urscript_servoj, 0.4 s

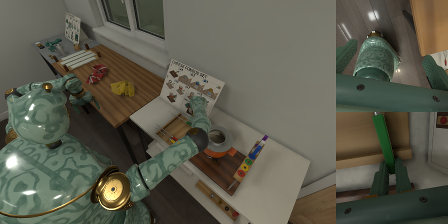R joints 112 36 -120 61 131 -87 -29, 639 -341 31, -1 -4 -100, 97 -25 1, 12. L joints 109 70 -86 126 -122 119 -122, 417 297 138, -1 -1 -100, 65 -76 0, 110. Torso joints 218. Base. Camera 59 -458 824, 59 31 -75, 43 -90 -4
servoj([1.9531, 0.6279, -2.0867, 1.0722, 2.2940, -1.5175, -0.5007]) # right
rq_move(227) # right
servoj([1.9092, 1.2137, -1.5004, 2.2057, -2.1340, 2.0711, -2.1341]) # left
rq_move(0) # left
set_torso([0.218])
set_base([0.000, 0.000, 0.0000])

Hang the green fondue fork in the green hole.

servoj([2.0275, 0.6453, -2.0785, 1.1334, 2.3199, -1.5863, -0.4444]) # right
rq_move(255) # right
servoj([1.9094, 1.2152, -1.4999, 2.2076, -2.1337, 2.0711, -2.1337]) # left
